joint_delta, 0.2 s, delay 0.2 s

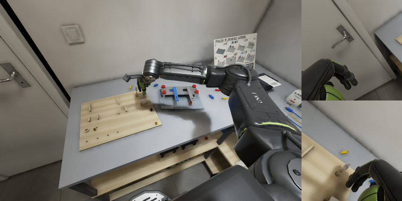R joints 83 43 -88 96 52 -68 63, 582 -187 122, 0 0 -100, 100 -5 0, 25, tips 15 27 125, 23 67 125, 6 67 125, -10 40 66, -21 39 60. L joints 124 84 -91 108 88 -85 25, 427 418 341, 0 -1 -100, -100 -1 0, 33, tips 15 -23 124, 24 -70 125, 6 -71 125, -10 -40 66, -21 -39 60. Torso joints 403. Base. Head -23 46. Camera 97 -29 573, 64 -27 -72, -39 -92 0

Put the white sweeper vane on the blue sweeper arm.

R468504493500469523514501t500500500i500501500m500500500r500500500l501500500 L500500500500500500500501t500500500i500499500m500500500r500500500l500500500 B500500500
